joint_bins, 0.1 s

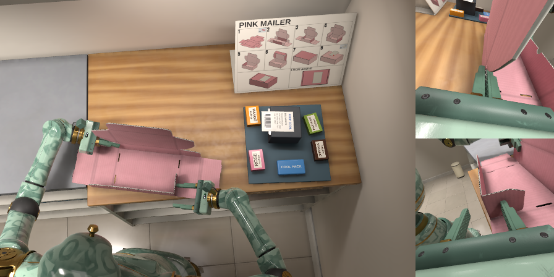R joints 19 53 -39 106 137 -62 112, 370 -134 898, 0 94 -34, 100 0 -1, 60. L joints 37 21 -19 69 130 -100 127, 522 113 911, -1 -95 -30, -100 1 0, 2. Torso joints 342. Base. Camera 132 -261 2306, 31 4 -95, 14 -99 1

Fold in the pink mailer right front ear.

127 121 128 124 131 128 123 139 128 128 128 128 128 128 128 1 128 128 128 128
